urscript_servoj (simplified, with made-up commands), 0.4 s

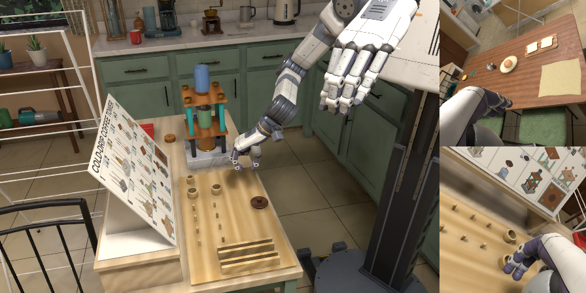R joints -10 42 -23 121 -4 -87 81, 386 -337 148, -3 -3 -100, 71 -71 0, 26, tips 15 26 125, 24 67 125, 6 67 125, -10 40 66, -21 39 59. L joints 99 29 -74 108 67 -98 74, 539 57 562, 0 0 -100, -100 0 0, 96, tips 15 12 123, 21 -106 124, 4 -106 125, -13 -107 122, -28 -104 102. Torso joints 870. Base. Camera 999 305 773, -53 -67 -52, -76 64 -5
right: servoj([-0.1811, 0.7412, -0.3939, 2.1145, -0.0701, -1.5225, 1.4150])
right: rq_move(186)
right: set_thumb([0.015, 0.026, 0.125])
right: set_index([0.024, 0.067, 0.125])
right: set_middle([0.006, 0.067, 0.125])
right: set_ring([-0.010, 0.040, 0.066])
right: set_little([-0.021, 0.039, 0.059])
left: servoj([1.7238, 0.5035, -1.2989, 1.8813, 1.1658, -1.7136, 1.2894])
left: rq_move(0)
left: set_thumb([0.015, 0.012, 0.123])
left: set_index([0.021, -0.106, 0.124])
left: set_middle([0.004, -0.106, 0.125])
left: set_ring([-0.013, -0.107, 0.122])
left: set_little([-0.028, -0.104, 0.102])
set_torso([0.870])
set_base([0.000, 0.000, 0.0000])

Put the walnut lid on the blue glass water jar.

right: servoj([-0.2177, 0.6289, -0.5233, 1.9492, -0.2453, -1.3188, 1.4822])
right: rq_move(185)
right: set_ring([-0.010, 0.040, 0.067])
right: set_little([-0.021, 0.040, 0.059])
left: servoj([1.7238, 0.5030, -1.2989, 1.8803, 1.1658, -1.7133, 1.2891])
set_base([0.000, 0.000, 0.0002])
